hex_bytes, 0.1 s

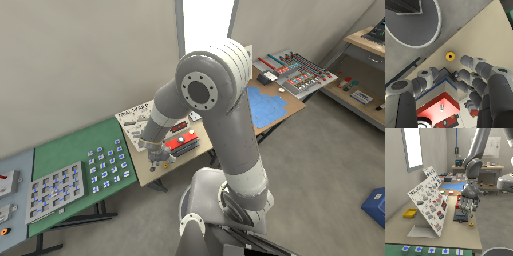R -168 752 235, 1 100 0, -97 1 24, 42, tips 0 -34 176, 30 32 178, 0 32 178, -30 32 178. Base. Camera 859, 0 85 52, 100 0 0

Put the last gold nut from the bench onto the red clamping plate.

81B8168B180E812779B93800800800800800800800800800800800800800800800
